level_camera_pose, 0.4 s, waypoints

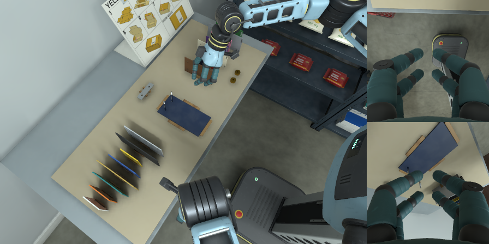R 54 639 446, -31 91 -27, 25 -20 -95, 13, tips 19 -14 131, 19 15 131, -19 15 131, -19 -15 131. L 28 588 29, 0 100 0, 54 0 84, 12, tips 19 14 131, 19 -14 131, -19 -14 131, -19 14 131. Base. Camera 1674, -1 91 41, 100 1 0
R514660362469591473525480405013t500500500i500500500m500500500r500500500 L507647257500600500554500584012t500500500i500500500m500500500r500500500 B500500500

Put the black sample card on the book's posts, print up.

R516662371435567464568529432013 L507647257500600500554500584013
